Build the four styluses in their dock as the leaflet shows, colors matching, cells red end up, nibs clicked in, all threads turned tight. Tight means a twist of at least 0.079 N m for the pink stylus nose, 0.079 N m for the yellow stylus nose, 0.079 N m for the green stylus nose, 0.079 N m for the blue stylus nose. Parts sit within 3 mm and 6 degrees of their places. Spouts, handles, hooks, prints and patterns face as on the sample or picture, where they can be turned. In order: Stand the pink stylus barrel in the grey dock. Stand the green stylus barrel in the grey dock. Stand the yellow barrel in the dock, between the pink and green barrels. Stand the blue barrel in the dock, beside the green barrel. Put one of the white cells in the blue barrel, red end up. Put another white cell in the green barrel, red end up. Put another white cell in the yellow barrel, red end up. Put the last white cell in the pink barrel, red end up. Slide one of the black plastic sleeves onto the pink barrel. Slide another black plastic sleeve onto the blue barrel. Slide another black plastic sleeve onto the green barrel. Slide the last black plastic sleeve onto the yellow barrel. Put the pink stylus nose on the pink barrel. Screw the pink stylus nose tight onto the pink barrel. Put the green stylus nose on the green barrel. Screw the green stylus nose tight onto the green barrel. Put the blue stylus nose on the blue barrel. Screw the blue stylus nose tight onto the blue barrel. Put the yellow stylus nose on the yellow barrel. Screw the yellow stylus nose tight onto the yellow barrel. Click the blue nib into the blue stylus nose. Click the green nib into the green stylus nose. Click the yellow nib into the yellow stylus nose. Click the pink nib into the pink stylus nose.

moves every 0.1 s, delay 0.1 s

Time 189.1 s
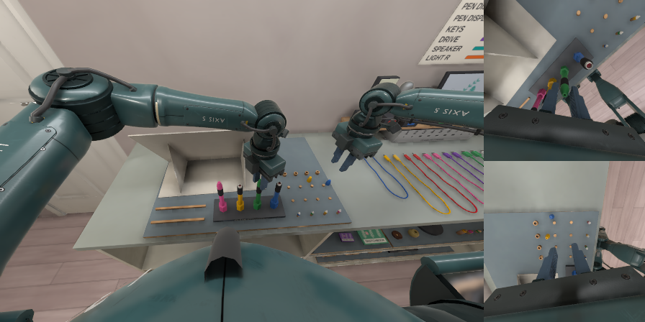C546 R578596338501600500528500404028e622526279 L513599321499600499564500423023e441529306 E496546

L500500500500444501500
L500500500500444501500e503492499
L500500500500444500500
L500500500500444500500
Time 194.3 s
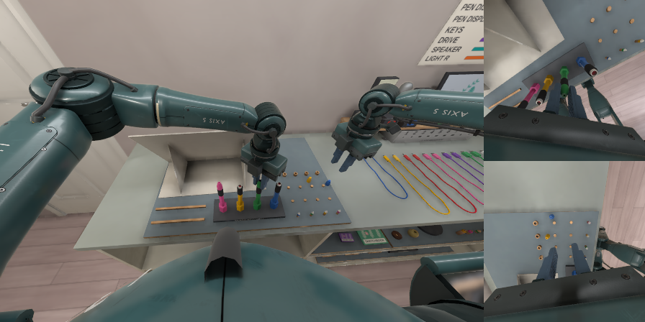C546 R578596338501600500528500404028e622526279 L513600321499600500574500433015e441529306 E496546

L499501500500512500500
hold
hold
L500501500500510501500
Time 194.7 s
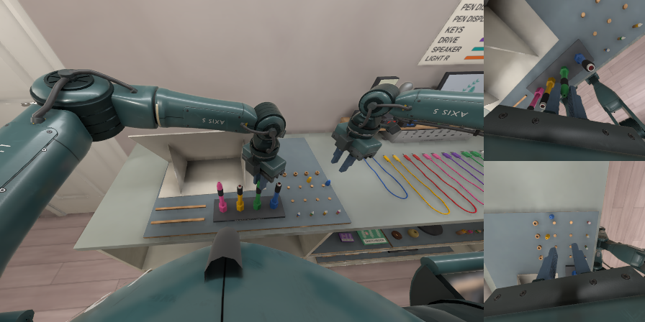C546 R578596338501600500528500404028e622526279 L513600321500600500564500423015e441529306 E496546

L500501500500520501500
L499501500500524500500
L499501500500522500500
L499501500500514500500
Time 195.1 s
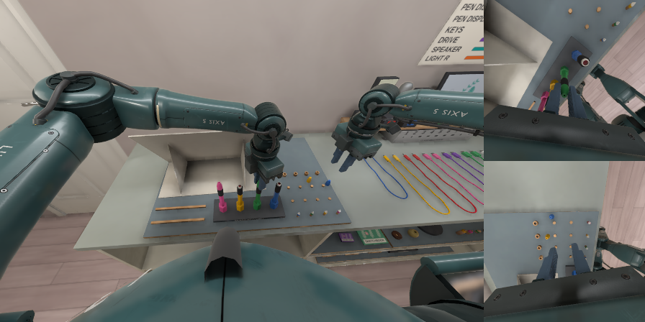C546 R578596338501600500528500404028e622526279 L513600321499600500538500408015e441530306 E496546

hold
hold
L500501500500491500500
L500501500500482500500
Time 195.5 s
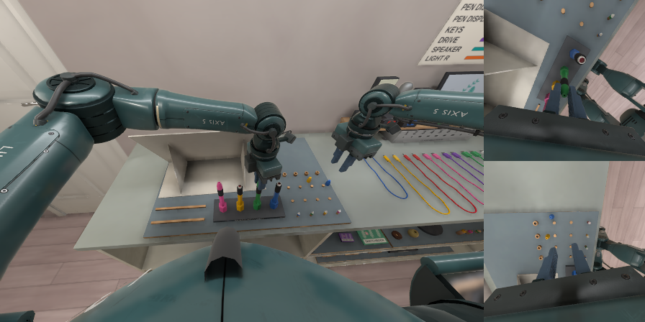C546 R578596338501600500528500404028e622526279 L513600321499600500535500406015e441530306 E496546

L499501500500479500500
L499501500499480500500
L500501500499485500500
L500501500500490501513
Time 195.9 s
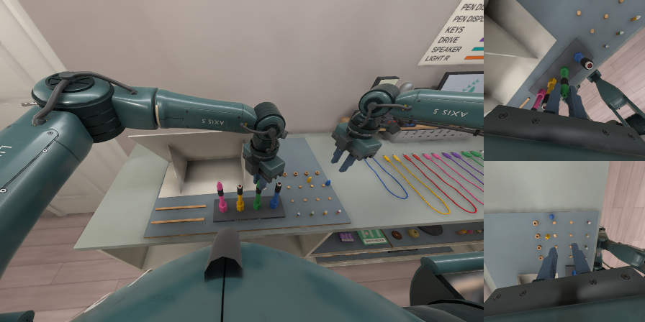C546 R578596338501600500528500404028e622526279 L513600321500600500561500421015e441530306 E496546

L500501499500495501500
hold
hold
R501500501 L500498500
